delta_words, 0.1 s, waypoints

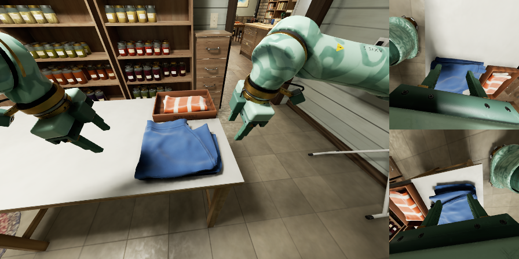R 121 256 287, -11 97 20, 11 22 -97, 60. L -255 255 243, 13 96 24, -11 -22 97, 60. Base. Head -6 43. Camera 436, 0 68 73, 100 0 0

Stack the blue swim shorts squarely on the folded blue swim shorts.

R right 8 up 4 away 6 tipnear 1 L left 10 up 4 away 4 tipnear 1 B500499500 E500500
